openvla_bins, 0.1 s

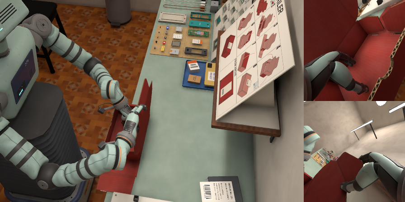R -41 60 1125, 37 -9 92, 21 -96 -18, 56, tips 16 5 104, 17 74 105, 4 73 105. L -86 115 1368, 2 68 74, -87 -36 34, 66, tips 12 0 104, 17 -78 106, 3 -79 105. Base. Camera 1935, -1 -64 -76

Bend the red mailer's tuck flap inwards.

126 128 129 126 131 114 175 127 128 128 128 128 128 128 128 128 128 128 128 128 128 128 216 128 129 129 128 128 128 128 128 128 128 128 128
